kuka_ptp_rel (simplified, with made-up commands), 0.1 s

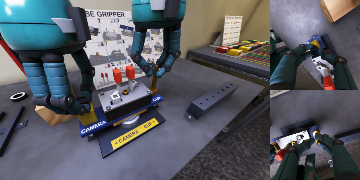R joints 82 36 -62 106 81 -100 159, 399 -43 138, 4 -4 -100, 27 -96 5, 1, tips 0 -9 145, 12 7 145, -12 12 146. L joints 106 53 -99 124 -81 66 85, 319 99 114, -7 0 -100, 100 -6 -7, 10, tips 0 14 145, 12 -13 146, -12 -13 145. Torso joints 487. Base. Head 0 38. Camera 195 0 237, 79 0 -61, 0 -100 0

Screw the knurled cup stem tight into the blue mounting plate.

R: PTP_REL {A1 -0.07, A2 0.78, A3 -0.17, A4 1.04, A5 0.05, A6 0.82, A7 -10.76}
R: GRIP(14.2)
R: SET_index({index_x 0.0, index_y 1.1, index_z 1.1})
R: SET_middle({middle_x 0.0, middle_y 1.3, middle_z 1.2})
L: GRIP(0.0)
